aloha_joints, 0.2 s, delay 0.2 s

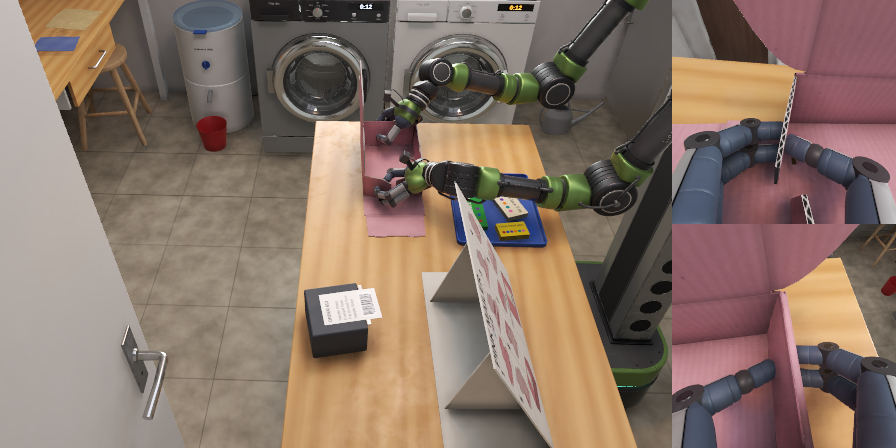R joints -10 22 86 33 -66 82, 736 -78 30, 67 -6 -74, -2 -100 6, 12, tips 0 -14 127, 12 15 129, -12 15 128. L joints 1 13 87 55 -57 49, 738 151 23, 87 -4 -49, -5 -100 0, 0, tips 0 7 128, 12 -7 131, -12 -8 130. Torso joints 606. Base. Camera 794 1317 1025, 3 -72 -69, -100 -4 0
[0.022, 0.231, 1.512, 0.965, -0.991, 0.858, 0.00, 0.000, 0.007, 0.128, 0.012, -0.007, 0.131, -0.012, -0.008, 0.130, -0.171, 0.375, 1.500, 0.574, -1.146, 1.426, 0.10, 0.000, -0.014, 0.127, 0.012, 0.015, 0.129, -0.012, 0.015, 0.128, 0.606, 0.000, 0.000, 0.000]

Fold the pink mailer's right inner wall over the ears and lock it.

[0.025, 0.200, 1.476, 1.054, -0.928, 0.711, 0.00, 0.000, -0.006, 0.119, 0.012, 0.003, 0.124, -0.012, 0.003, 0.124, -0.167, 0.381, 1.506, 0.577, -1.159, 1.430, 0.00, 0.000, -0.002, 0.120, 0.012, 0.004, 0.124, -0.012, 0.009, 0.125, 0.605, 0.000, 0.000, 0.000]
